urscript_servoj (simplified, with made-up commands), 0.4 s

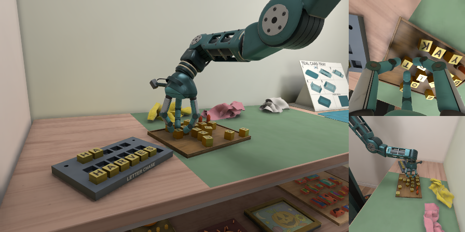R joints 17 26 61 40 -90 86, 519 -61 44, 0 0 -100, -24 -97 0, 32, tips 0 -25 153, 21 12 152, -21 12 153. Torso joints 777. Camera 109 419 248, 64 -72 -26, -73 -68 6
servoj([0.2979, 0.4578, 1.0720, 0.6969, -1.5795, 1.5002])
rq_move(200)
set_thumb([0.000, -0.025, 0.153])
set_index([0.021, 0.012, 0.152])
set_middle([-0.021, 0.012, 0.153])
set_torso([0.777])

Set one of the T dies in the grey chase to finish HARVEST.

servoj([0.2991, 0.4603, 1.0379, 0.6992, -1.5550, 1.4684])
rq_move(201)
set_thumb([0.000, -0.024, 0.153])
set_index([0.020, 0.012, 0.152])
